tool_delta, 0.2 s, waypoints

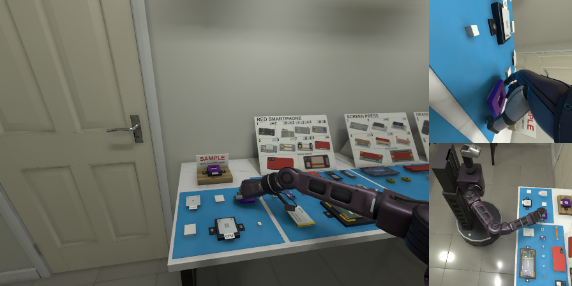R 119 398 474, -9 77 64, -99 0 -14, 44, tips 13 1 101, 13 78 102, 5 37 62, -8 34 55, -18 33 50. Base. Camera 408, 0 35 94, 100 0 0

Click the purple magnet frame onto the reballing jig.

R500501500500500500498t500502497i500497497m500500499r500500499l500500499 B500500500
